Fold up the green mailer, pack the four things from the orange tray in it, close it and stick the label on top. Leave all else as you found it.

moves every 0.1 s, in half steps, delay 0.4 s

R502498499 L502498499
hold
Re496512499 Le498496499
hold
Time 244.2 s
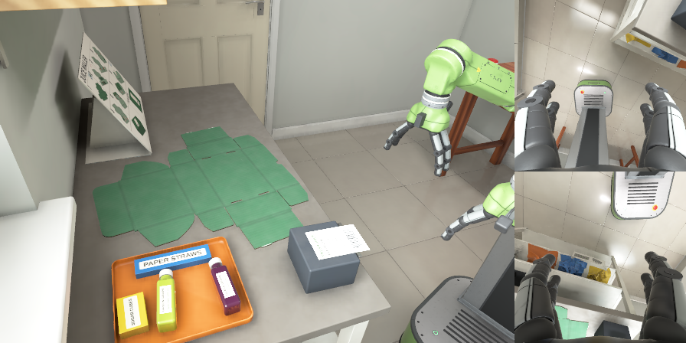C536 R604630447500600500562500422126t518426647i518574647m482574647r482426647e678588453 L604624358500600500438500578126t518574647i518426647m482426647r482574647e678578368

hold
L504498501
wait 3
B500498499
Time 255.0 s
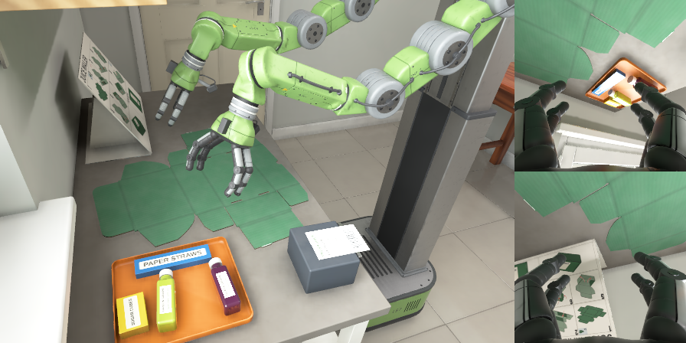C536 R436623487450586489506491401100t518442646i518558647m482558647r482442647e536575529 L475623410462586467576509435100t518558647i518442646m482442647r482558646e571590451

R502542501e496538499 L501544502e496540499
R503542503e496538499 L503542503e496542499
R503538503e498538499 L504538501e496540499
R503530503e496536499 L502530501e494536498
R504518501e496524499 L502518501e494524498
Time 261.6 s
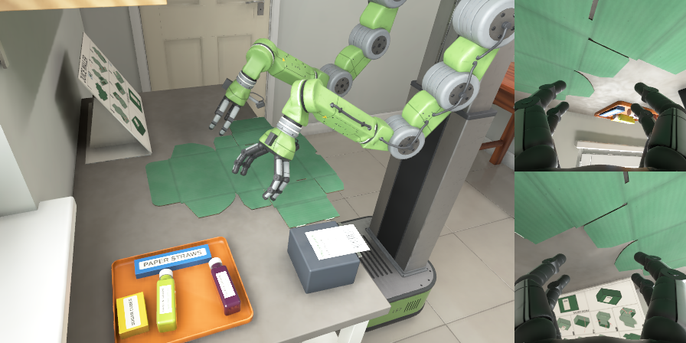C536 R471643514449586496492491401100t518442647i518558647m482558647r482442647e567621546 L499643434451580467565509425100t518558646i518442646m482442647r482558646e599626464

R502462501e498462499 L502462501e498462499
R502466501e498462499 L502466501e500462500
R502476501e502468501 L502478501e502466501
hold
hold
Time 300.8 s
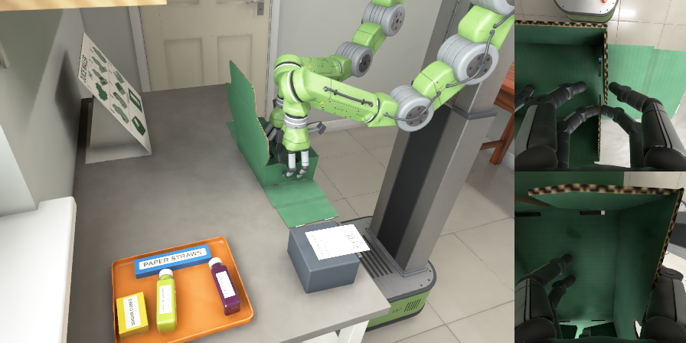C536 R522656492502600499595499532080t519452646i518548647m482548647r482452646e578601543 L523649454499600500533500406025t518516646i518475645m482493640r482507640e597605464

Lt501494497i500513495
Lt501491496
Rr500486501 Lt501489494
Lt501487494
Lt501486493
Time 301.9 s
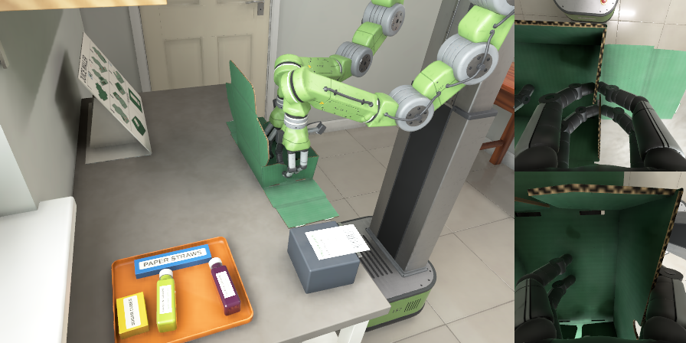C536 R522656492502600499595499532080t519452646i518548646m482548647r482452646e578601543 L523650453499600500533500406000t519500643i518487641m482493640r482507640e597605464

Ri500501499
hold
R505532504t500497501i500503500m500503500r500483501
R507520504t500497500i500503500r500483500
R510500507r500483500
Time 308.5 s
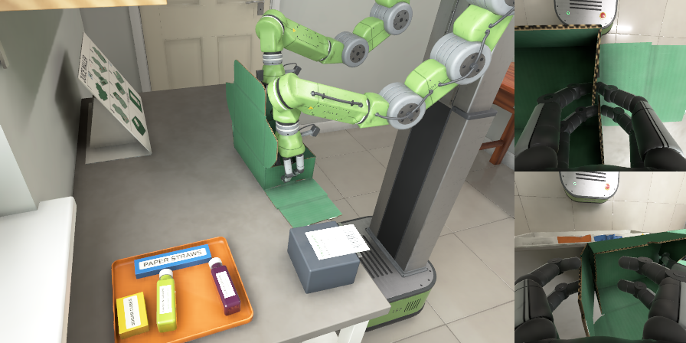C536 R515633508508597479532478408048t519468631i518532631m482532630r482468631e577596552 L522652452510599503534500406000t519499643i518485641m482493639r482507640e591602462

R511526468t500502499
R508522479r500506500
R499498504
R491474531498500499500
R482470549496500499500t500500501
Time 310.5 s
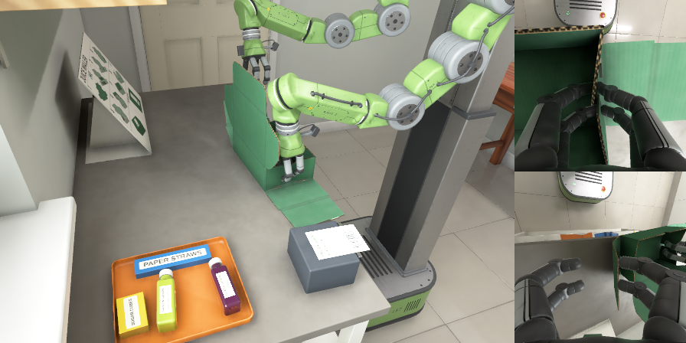C536 R501626543514591461530459414048t518468631i518532631m482532630r482469631e568584564 L522652452510599503534500406000t519499643i518485641m482493639r482507640e591603462

R499500502
R485514502498496499500 L507508498501500498500
R466532503496490499500 L508508494503500497500
R455542504494488498500 L509508492
R453544505494488498500 L509508492501500496500
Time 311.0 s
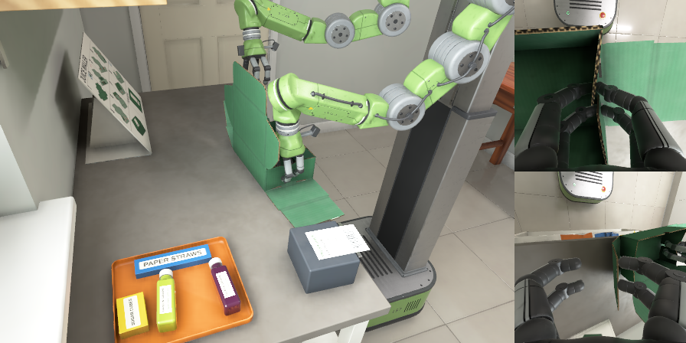C536 R501625542514591461530459414048t518468631i518532631m482532630r482469631e568584564 L522652452510599503534500406000t519499643i518485641m482493639r482507640e591603462

R470562504496492499500 L508508494
R490582499
R507572490
R512542479
R519506464
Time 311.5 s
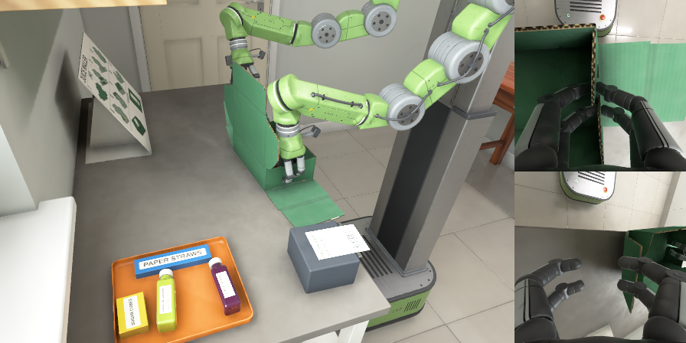C536 R491635543520589459537455419048t518468631i518532631m482532630r482469631e558584565 L523652451512599505534500406000t519499643i518485641m482493639r482507640e591602461

R525480449
R530466438
R534468433
R532474434
R528482439
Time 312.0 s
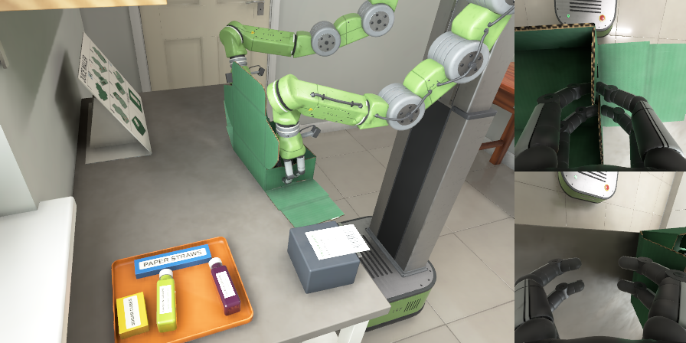C536 R493646538519589459537455419048t518468631i518532631m482532630r482469631e558591563 L523652451512599505534500406000t519499643i518485641m482493639r482507640e591602461

R526490445
R525496451m500500501
R521500456
R517502463
R515508471
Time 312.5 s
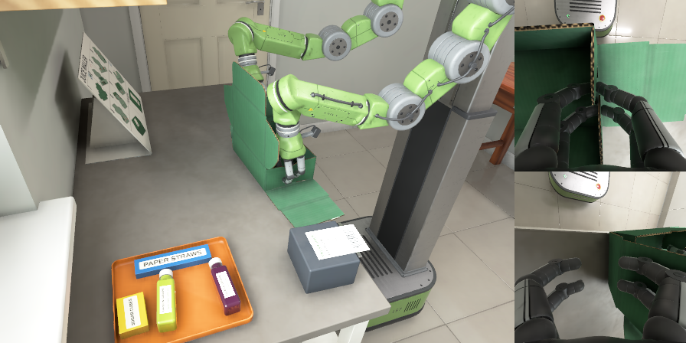C536 R501640522519589459537455419048t518468631i518532631m482532630r482469631e565592558 L523652451512599505534500406000t519499643i518485641m482493639r482507640e591602461

R514516475m500501500
R509514482
hold
Rm500503502
Ri500502501
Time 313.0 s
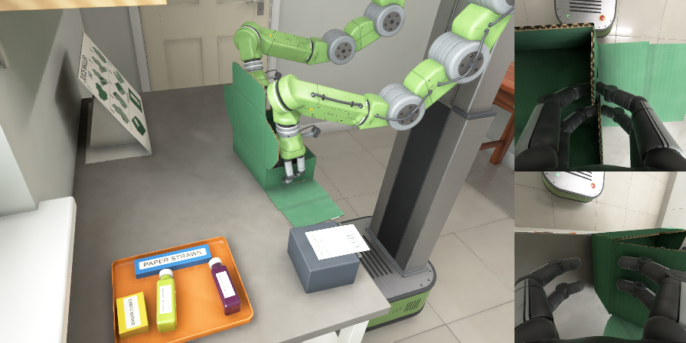C536 R505641512519589459537455419047t518468631i518532631m482531631r482469631e568594555 L523652451512599505534500406000t519499643i518485641m482493639r482507640e591602461

Rm500504502
R505502497
Ri500503502m500505502
hold
R506504495
R506508493i500504502m500506502
R507514492
R506518493
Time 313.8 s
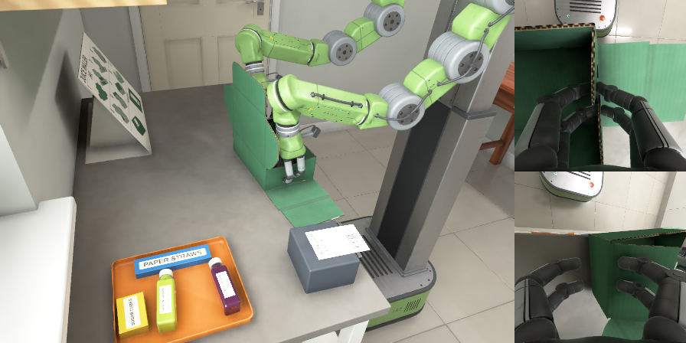C536 R506642511519589458537454419047t518468631i518531630m482530630r482469631e569595554 L523652451512599505534500406000t519499643i518485641m482493639r482507640e591602461

R506520495
R502518499m500504502
R502516499
R506512495m500497500
R508510488m500496499
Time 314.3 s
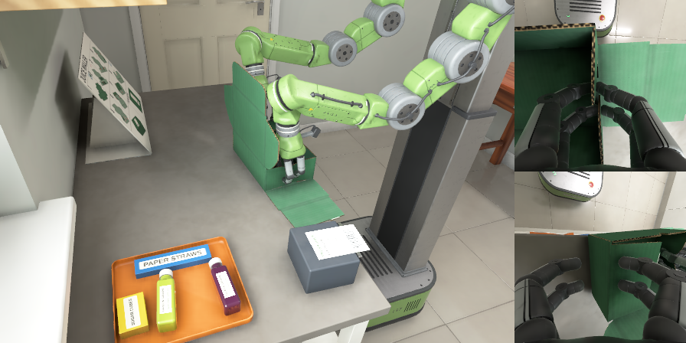C536 R506644510519589458537454419048t518468631i518532630m482534631r482469631e569596554 L523652451512599504534500406000t519499643i518485641m482493639r482507640e591602461

R509508482m500495499
R512508481i500498501m500496499
R512512481i500497500m500496499
R512516481503500503500i500497499
R511518482513500506500
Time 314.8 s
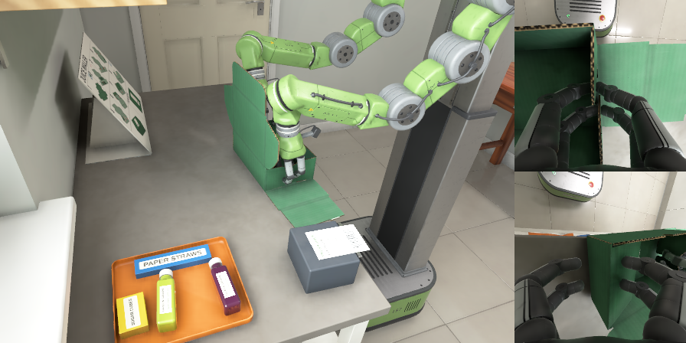C536 R507646508519589458537454419051t518468631i518535632m482535631r482469631e569597554 L523652451512599505534500406000t519499643i518485641m482493639r482507640e591602461

R509520484522500511500i500498499
R507522490530500513500i500498499m500498501
R504522493533500514500
R504520495535500516500
R503518497535500516500m500499501
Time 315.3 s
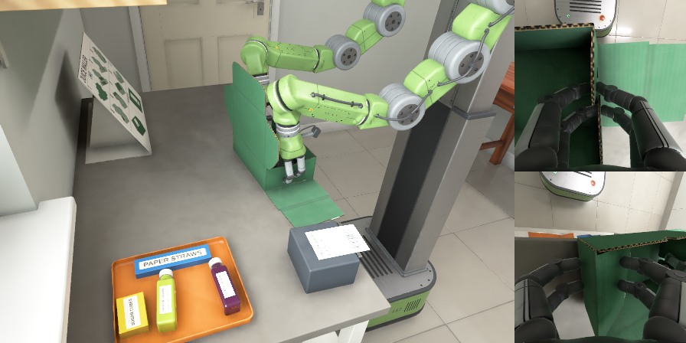C536 R510649503517592464538460417049t518468631i518533631m482532630r482469631e571598552 L523652451512599505534500406000t519499643i518485641m482493639r482507640e591602461

R502512499524500511500
Ri500500501
Ri500501500
Rt501500499r500500499
R502502501t501499500i500498500
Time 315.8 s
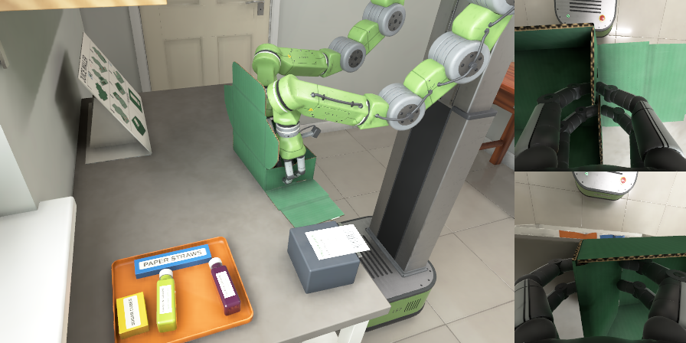C536 R510654502504600492542491410048t518468631i518531630m482531631r482468631e574598547 L523652451512599505534500406000t519499643i518485641m482493639r482507640e591602461

R502508501505500504500i500495500r500501500
R502514501513500506500t500500501r500500501
R500512500511500505500t499503500i500497499m500496498r500504499
R500506500505500504500t499504499i500496498m500494497r500507498
R499502502t500505498i500495498m500493497r500508497
R501500504t500504498i500494498r500508498
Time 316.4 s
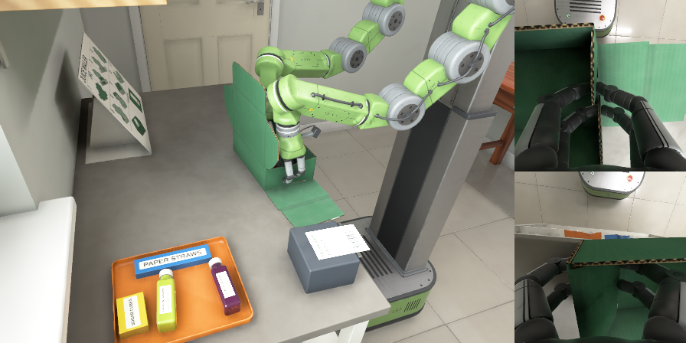C536 R510656503502600496542495409047t519467631i518530630m482531631r482468630e574598546 L523652451512599505534500406000t519499643i518485641m482493639r482507640e591602461

R499500504t500506499i500493499m500493499r500509498
R499500504t500506499i500493498m500493499r500509498
R498498506t500506499i500493498m500493499r500509498
R498498506t500506498i500493498m500493498r500510497 Le499492498
R498498506t500506498i500493498m500492498r500510497
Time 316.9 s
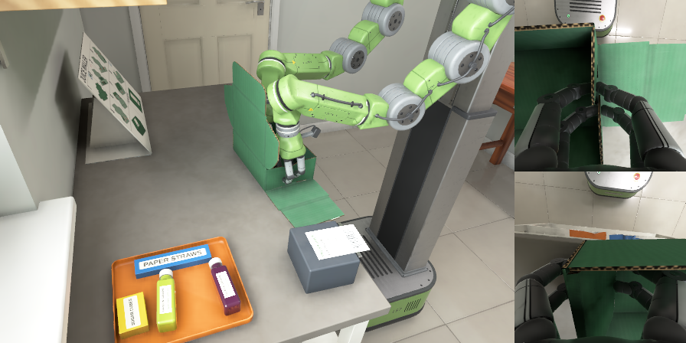C536 R510657503500600500542500409038t518472630i518526629m482525628r482472629e575598545 L523652451512599505534500406000t519499643i518485641m482493639r482507640e591602461

R498498506t500506499i500492499m500492498r500510497
R498498506t500506499i500491498m500491497r500510497
R498500506i500491497m500490496r500510496 L506508500501502498500
R498500508t500505498i500489496m500489495r500511496
R497500510t500505497i500489495m500488494r500511495
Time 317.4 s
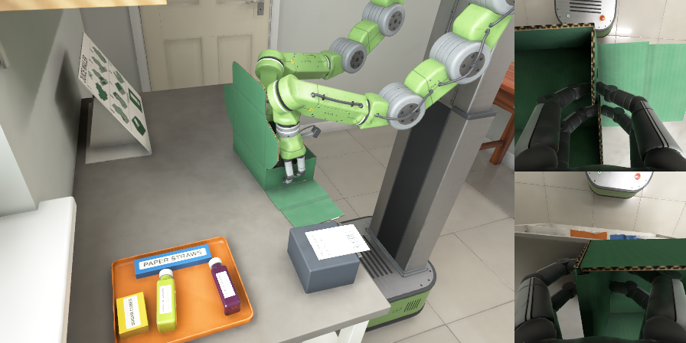C536 R509657505500600499542500409025t518479629i518520628m482519628r482479629e574598546 L523652451512599505534500406000t519499643i518485641m482493639r482507640e591602461

R497502510t500506497i500488495m500487494r500511495 L504508501
R497504510i500488494m500487493r500512494
Ri500489495
Rt500505498i500490495m500489494r500511494
Ri500491496m500490495
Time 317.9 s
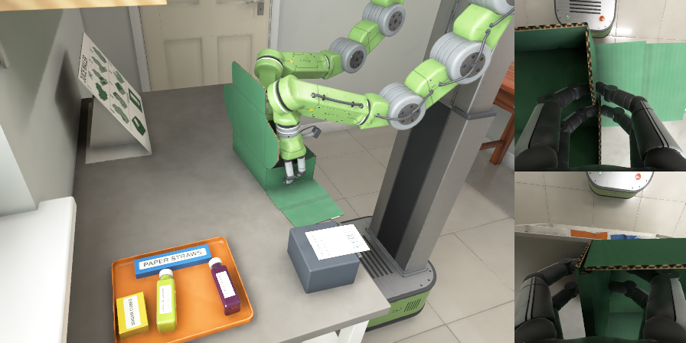C536 R508657506500600499542499409021t518481629i518518628m482518629r482481629e574598546 L523652450512599505533501406000t519499643i518485641m482493639r482507640e591602461

Ri500491496m500490495r500510495
Rt500503498r500510494
Rt500503498i500492496m500491494r500511494
Rt500511497i500486495m500485493r500518493
R502500499t500510498i500487496r500517494
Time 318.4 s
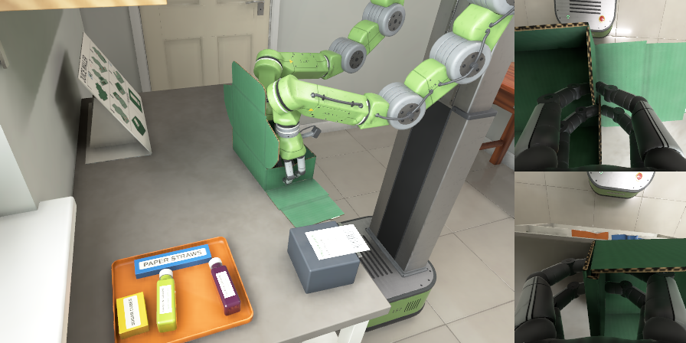C536 R508658507500600500542500409011t518485627i518512626m482512626r482485627e574599546 L523652451513599505533500406000t519499643i518485641m482493639r482507640e591602461

R502506499t500506500i500492498m500490497r500513496
R502510499t500504499i500494498m500493497r500510496
R502514499t500502500i500496499m500495498r500507497
R502518499t500501500i500498500m500496498r500506498
R502518499i500499500m500497498r500505498
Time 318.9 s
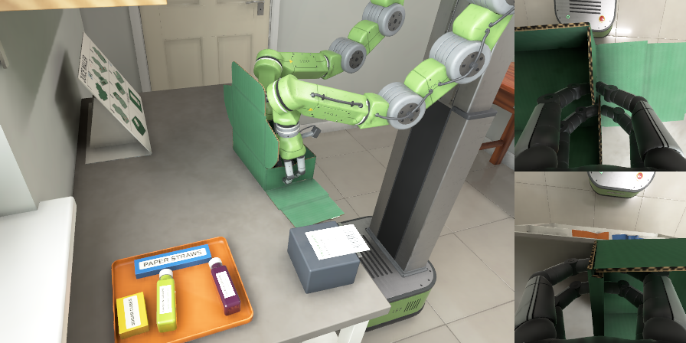C536 R508658507500600500542500409005t518488628i518509628m482509627r482488628e574599546 L523652451513599505533500406000t519499643i518485641m482493639r482507640e591602461

Rt500500501m500498499r500504499
R504510499i499500500m499499500
Rr499503500
Ri499501501m499500501
Rr499502500
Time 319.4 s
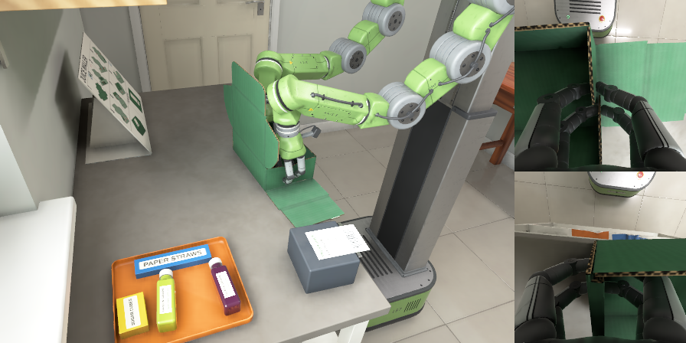C536 R507659507499600500542500409006t518487628i518509628m482509627r482487628e574599546 L523652451513599505533500406000t519499643i518485641m482493639r482507640e590601461

Rr499502500
Ri499500500r499502500 Lt499500499
R502502499t500504498i499495497m499495498r499507497 Lt498501498i500511496
R502498501t500508495i499488492m499488493r499514492 Lt498502498
R501498502t500510494i499486491m499486492r499516491 Lt498499498i500507497
R501500502i499487492 L505504497t499495498i500506498r500489495
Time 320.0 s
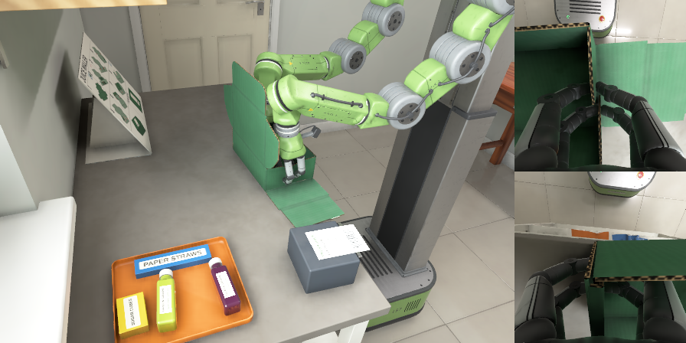C536 R508660507499600500542500409008t518487629i518510629m482510628r482487629e574599546 L523652451513599505533500406000t519499643i518485641m482493639r482507640e591602461

R502504501t501508495i499487492m499486491r499515491 L506502495t500491498
R502508501m499486491r499515491 L504502495t501489498
R502510501i499487492m499486491r499515491 L503502497
Ri499487492r499515491
Lt501498497
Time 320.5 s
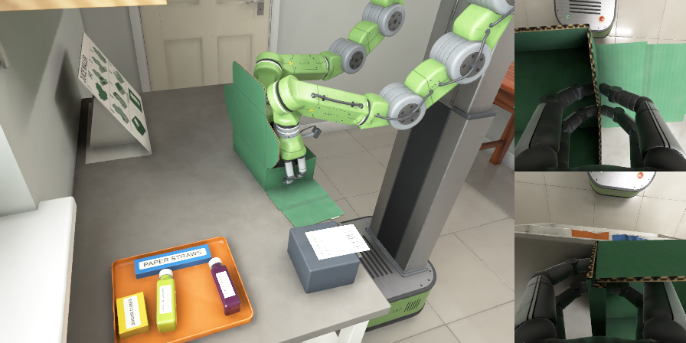C536 R508660507500600500542500409005t518489629i518510628m482509628r482488629e574599547 L524652450513599505533500406000t517504643i518489640m482493639r482507639e591602461

Lt501498495
Lt501498494i500509497
Lt501497496i500507498m500508496r500491496
Lt500498500i500501500m500503499r500497499
L502500501t499498502i500498501m500499500r500501500
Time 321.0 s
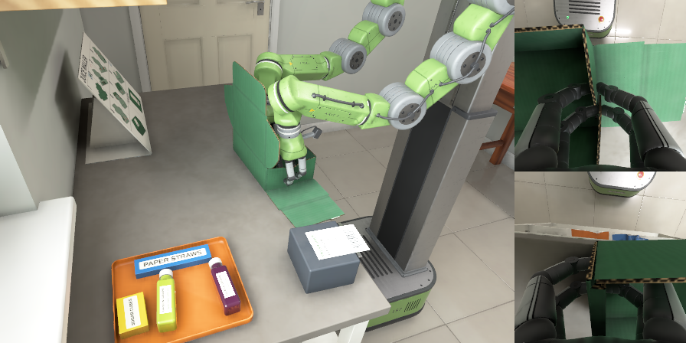C536 R508660507499600499542500409005t519489629i518509628m482509627r482488628e574599547 L524652450513599505533500406000t518500644i518486642m482493640r482507640e591602461

L502484501t499499502i500497500m500499500
L502464501t500500502i500496500m500498500r500502500
L500436500t500502501i500497499m500498499r500502499
L502420499502498501500t500516504i500495496m500494497r500506497
L521428485506494508500t500533505i500492493m500488494r500512494
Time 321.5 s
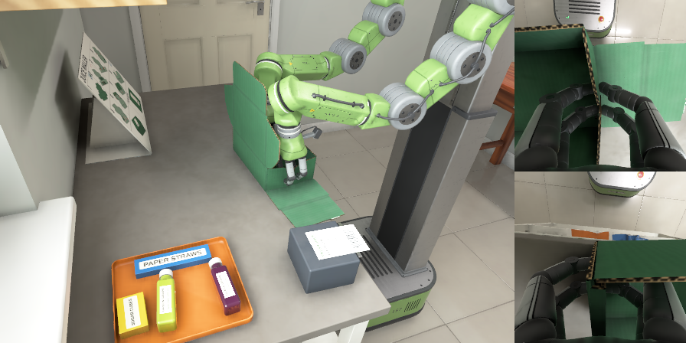C536 R508660507499600499542500409005t519489629i518509628m482509627r482488628e574599547 L524652450513599505533500406000t519504643i518487641m482492640r482508640e591602461

L547454468512492516500t500536503i500490492m500485493r500515493
L578490446518488524500t500528499i500487493m500483494r500517494
L597518430525486528500t500515498i500489496m500486497r500515497
L605536426528490525500t500507498m500491498r500510498
L602544428527494516500t500502499r500505499
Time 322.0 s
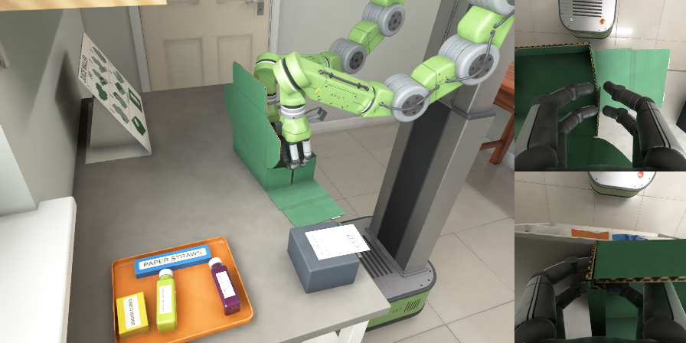C536 R507660507499600499542500409005t519489629i518509628m482509627r482488628e574599547 L526637449510599507535503406021t518518648i518482638m482486637r482513637e592595460

R501508502501500498500 L584540441520498510500t500499499
L560530457515500506500t500499499
L532516476508500502500t500496498
Lt500496496e510460507
Lt500496495e508460509
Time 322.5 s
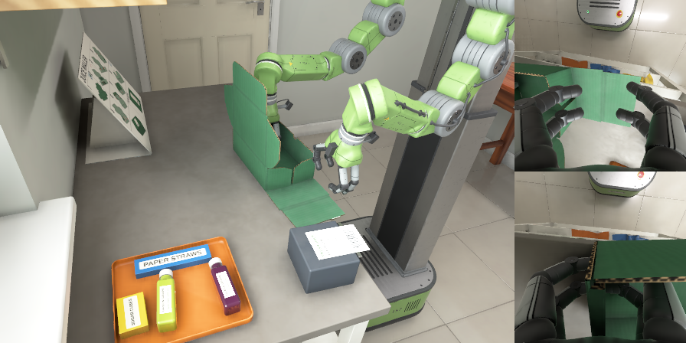C536 R507660507499600500542500409005t519488629i518509628m482509627r482488628e574599547 L549641433487595528540530413063t518546648i518468631m482469631r482532631e616605458

Lt500496494e508462509
L501500502t500496494
Lt500495494
L502518501t500495494
L504556501t500496495
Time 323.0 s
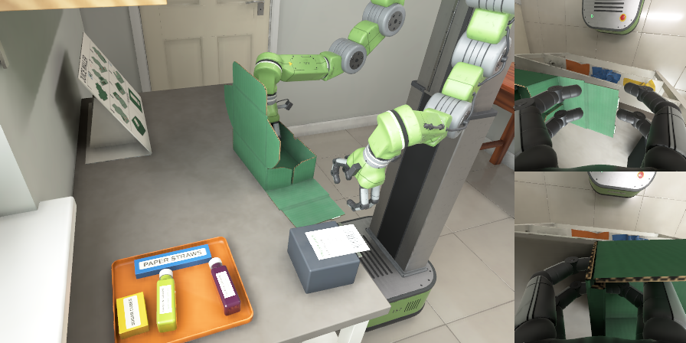C536 R507660507500600500542500409005t519488629i518509628m482509627r482488628e574599547 L557645427484592535539538416058t518541643i518468631m482468631r482532631e620606457

L506576502500498500500t500497495
L503562503
L501542504
L498532506
L496526513
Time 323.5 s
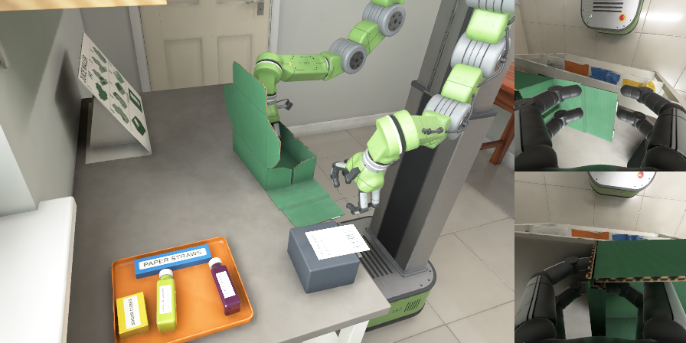C536 R507660507500600500542500409005t519488629i518509628m482509627r482488628e574599546 L557650427485593534539538416051t518534634i518468631m482468631r482532631e621608458

L491514524
L486504533
L483500539
L486488533
L493466519498500499500
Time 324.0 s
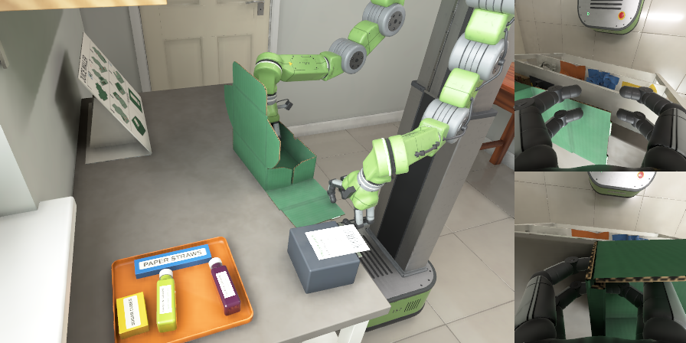C536 R507660507500600500542500409005t519488629i518509628m482509627r482488628e574599546 L557662428484592535539538416049t518532631i518468631m482468631r482532631e622611460

L491448508
L483446508496500499500
L469452514
L453454524495500496500
L446452534495500496500r500499499
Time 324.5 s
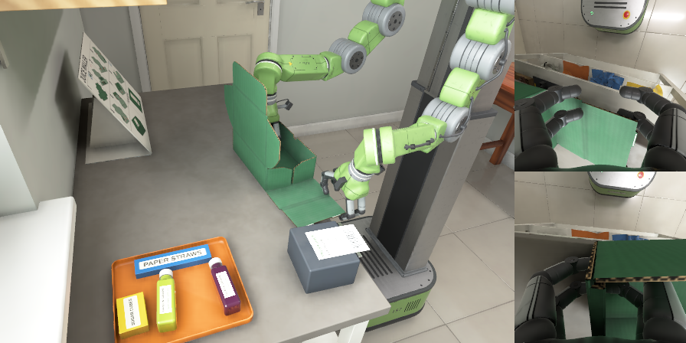C536 R507660507500600500542500409005t519488629i518509628m482509627r482488628e574599546 L554660435484593534540537416049t518532631i518468631m482468631r482533631e623611462

L446452543493502496500
R504508501 L453454549492502498500r500497499
L458456550492500498500r500495499
Rt499508495m500488493 L467460551494500498500r500495499
Re500504500 L473462550495500496500t500499499r500496500e477476508
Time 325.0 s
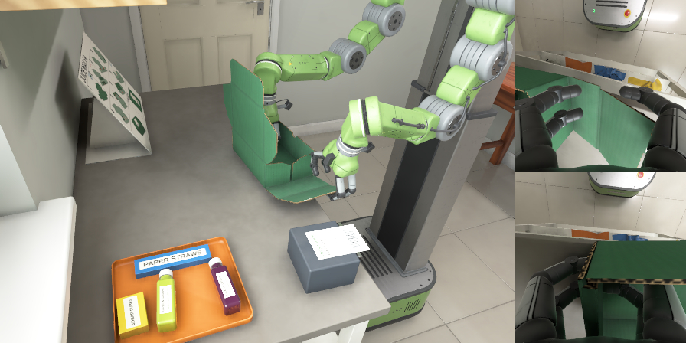C536 R507660507500600500541500409005t519489629i518509628m482509627r482488628e574599547 L545647440486595529541533415049t518532631i518468631m482468631r482534631e617609460

L476466555495502496500t500498499r500498500
L474470561493502496500
L471476564492500498500
L471480564492500498500r500500501
L475490557492500498500r500501501
